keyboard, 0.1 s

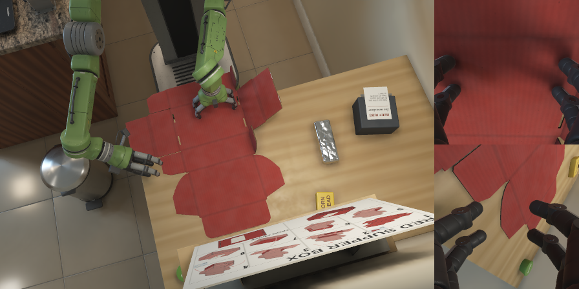R -299 1173 280, 74 64 -17, 63 -76 -15, 50, tips 18 -33 147, 18 33 146, -18 32 146, -18 -33 147. L -102 1237 515, 0 100 -1, 97 0 25, 111, tips 19 64 146, 18 -63 146, -18 -63 146, -18 64 146. Base. Camera 1253, -7 95 29, 100 8 0

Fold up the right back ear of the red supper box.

R> s1 L> x2
